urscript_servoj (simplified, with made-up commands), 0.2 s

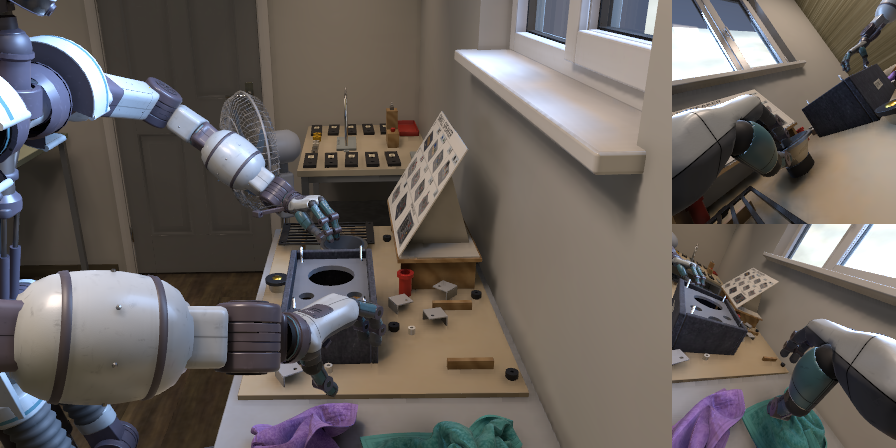R joints 76 79 -84 104 143 -22 -70, 653 -350 1037, 31 34 -89, 59 66 46, 81, tips 21 7 153, 34 109 155, 9 108 155. L joints 41 77 -68 93 28 40 35, 602 397 926, 52 -54 -66, -46 48 -75, 5, tips 21 -48 152, 32 -73 154, 10 -73 154. Torso joints 551. Base. Camera 657 -1186 1588, -2 93 -37, 100 1 -3
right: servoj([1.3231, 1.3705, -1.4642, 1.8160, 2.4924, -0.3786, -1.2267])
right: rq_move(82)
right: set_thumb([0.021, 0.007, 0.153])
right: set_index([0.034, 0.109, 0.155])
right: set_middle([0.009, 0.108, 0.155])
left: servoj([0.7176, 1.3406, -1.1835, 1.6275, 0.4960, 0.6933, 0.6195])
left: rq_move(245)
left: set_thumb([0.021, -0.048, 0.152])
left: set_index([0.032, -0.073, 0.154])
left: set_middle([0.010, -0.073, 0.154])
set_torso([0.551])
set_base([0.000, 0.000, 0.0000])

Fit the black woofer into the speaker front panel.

right: servoj([1.3232, 1.3713, -1.4643, 1.8173, 2.4920, -0.3781, -1.2264])
right: set_middle([0.009, 0.109, 0.155])
left: servoj([0.7230, 1.3522, -1.1825, 1.6410, 0.4921, 0.6801, 0.6295])
left: rq_move(255)
left: set_thumb([0.027, -0.084, 0.133])
left: set_index([0.030, -0.052, 0.146])
left: set_middle([0.007, -0.055, 0.144])
